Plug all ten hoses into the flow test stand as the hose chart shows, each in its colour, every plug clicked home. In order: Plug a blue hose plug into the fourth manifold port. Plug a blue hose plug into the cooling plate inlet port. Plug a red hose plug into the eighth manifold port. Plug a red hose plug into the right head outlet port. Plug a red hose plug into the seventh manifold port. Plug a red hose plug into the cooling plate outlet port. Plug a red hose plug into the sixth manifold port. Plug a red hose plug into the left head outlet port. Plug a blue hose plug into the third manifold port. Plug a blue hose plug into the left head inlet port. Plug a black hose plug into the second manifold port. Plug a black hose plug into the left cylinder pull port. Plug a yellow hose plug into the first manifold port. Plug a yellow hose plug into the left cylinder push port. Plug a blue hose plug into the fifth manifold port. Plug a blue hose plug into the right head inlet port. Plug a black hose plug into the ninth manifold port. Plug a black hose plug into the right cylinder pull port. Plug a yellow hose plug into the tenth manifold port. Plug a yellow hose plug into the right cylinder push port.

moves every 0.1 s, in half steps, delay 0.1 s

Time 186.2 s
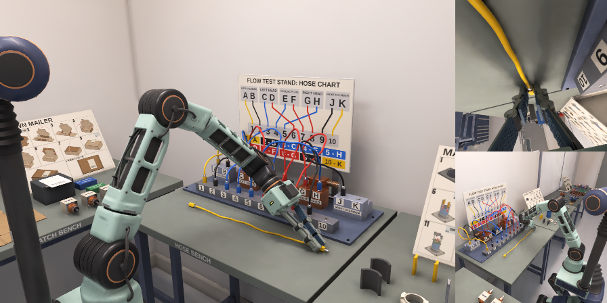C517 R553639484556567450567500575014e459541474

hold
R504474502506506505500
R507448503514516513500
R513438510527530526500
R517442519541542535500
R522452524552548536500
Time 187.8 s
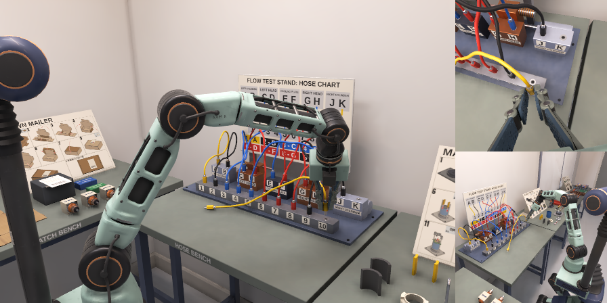C517 R563617500511586550598500478014e472538445

R504528520523520493500
R504522511511512496500
hold
hold
hold
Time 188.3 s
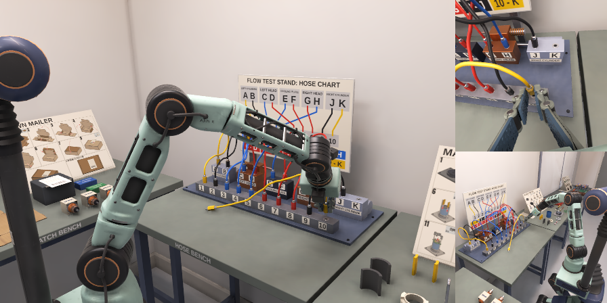C517 R564621504525574562593500463014e468536441

hold
hold
hold
hold
R501506498503500499500
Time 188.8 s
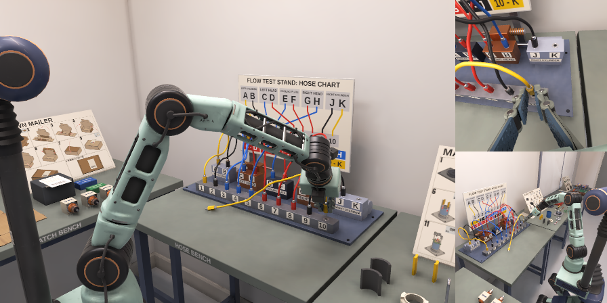C517 R564621504525575562593500463014e468536441

R499510497504500500500
R499512497504500500500
R500512500
R500514500
R500516500
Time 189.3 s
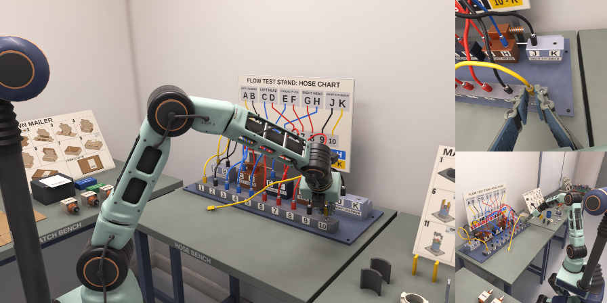C517 R564624504526573564593500463014e469536440

R498524499
R500536500
R500538500
R500540500
R498534499
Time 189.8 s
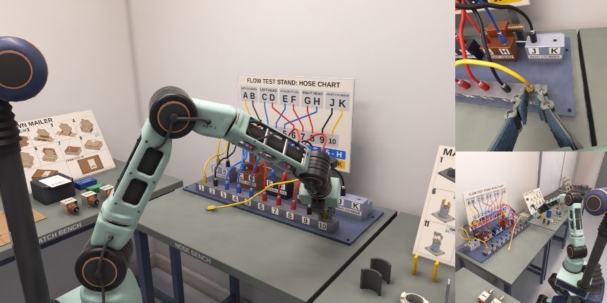C517 R565627504526571565593500463014e470537440

R498530499
R498520499
R498506499
R498496499
R498492499
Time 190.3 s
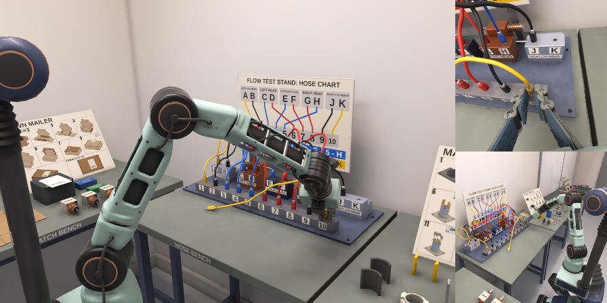C517 R565627504526572565593500462014e470537440

R498494499
R498498499
hold
hold
R499500497500500500510
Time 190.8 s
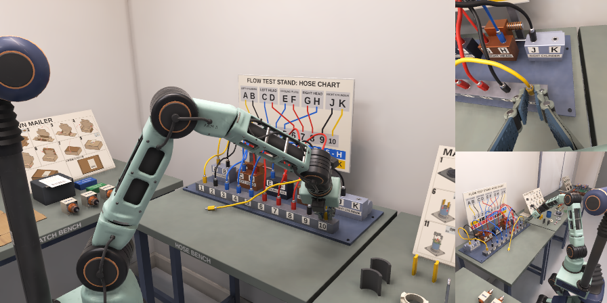C517 R565627504526573564593500462014e470537440

R498500499500500500508
hold
hold
R495490491499500502500
R486472478499502502500
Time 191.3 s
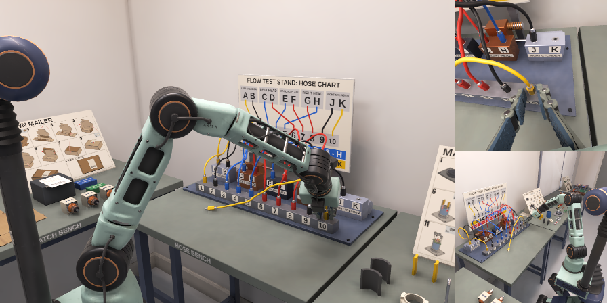C517 R564627504526573564593500462022e470537440

R464456478491510505524
R435448493477524511500
R417452516470532517500
R418464532469536519500
R423476541468538520500
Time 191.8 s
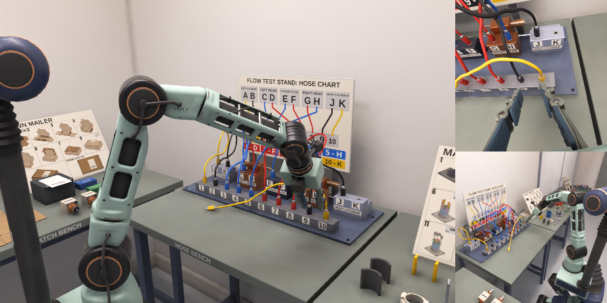C517 R549615503528584546584501446047e449529444

R417480549467542527500
R411480557467548533500
R407486565467550537500
R403492569470550539500
R401500573476550542500
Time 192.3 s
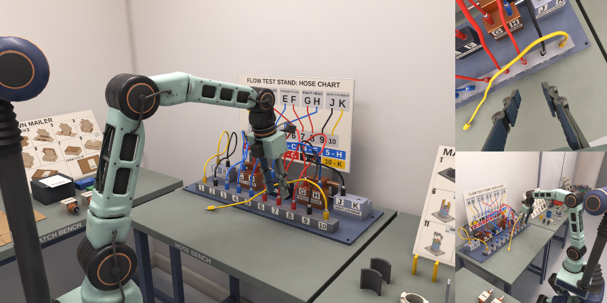C517 R528611516515598512558501418046e449530452

R400506576481550544500
R401514579485548546500
R405520579490544544500
R408528578495542544500
R409532576499542544500
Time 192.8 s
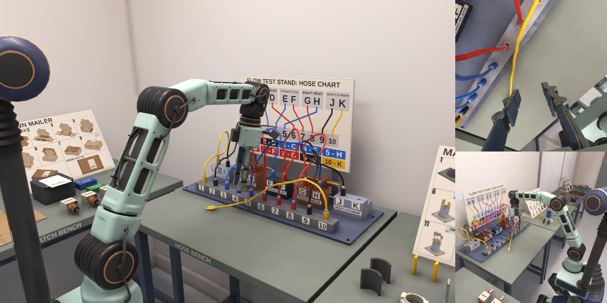C517 R501612536476597496516500401046e461540472

R423536565502538538500
R435540553503534535500
R457542535504528529500
R481540517504520520500
R492528507504512511500
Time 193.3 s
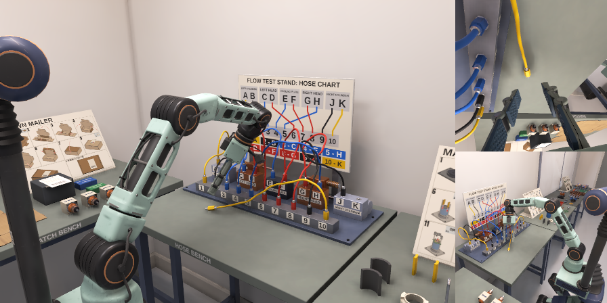C517 R482622551446584509482499402046e466546477

hold
hold
R500500500
R500502500500500500476
R501518498502502505500
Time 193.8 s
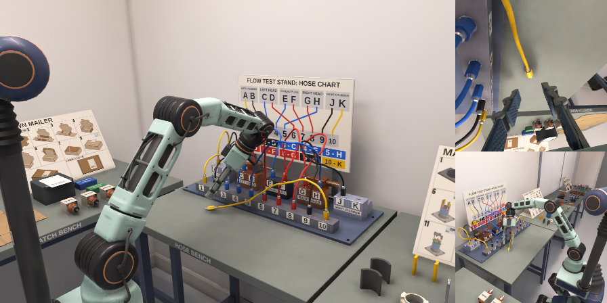C517 R481626552443581513477500403046e467547477

R500536496502506510500
R500544496503506508500
R500538496
R501530498
R500524500
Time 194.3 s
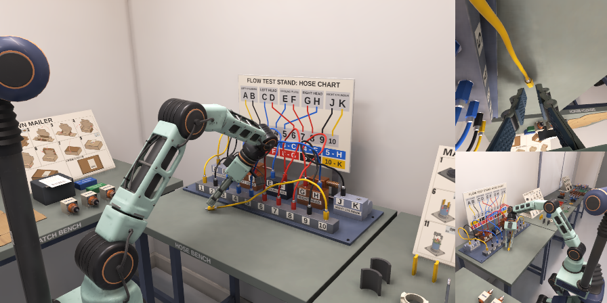C517 R481635551439578516474500403022e470549477

R500514500
R500506500
R500502500
R500502500499500502477
R500500500
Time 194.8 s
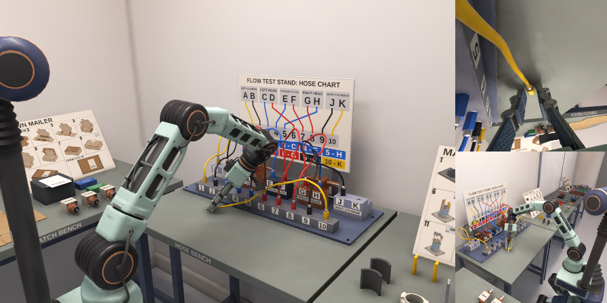C517 R481638551439578517474500403022e471549478

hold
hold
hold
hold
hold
